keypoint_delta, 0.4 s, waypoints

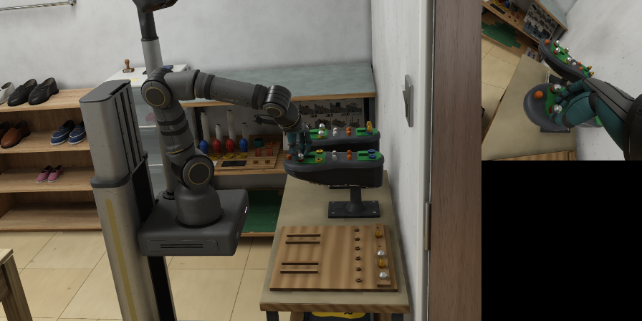R 101 598 1462, -1 100 0, 63 0 78, 20, tips 12 23 105, 20 56 106, 6 56 106. Base. Camera 790, -4 38 92, 99 11 0

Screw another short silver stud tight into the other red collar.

R501501500524500510478500487t500504499i500494499m500496499 B500500500
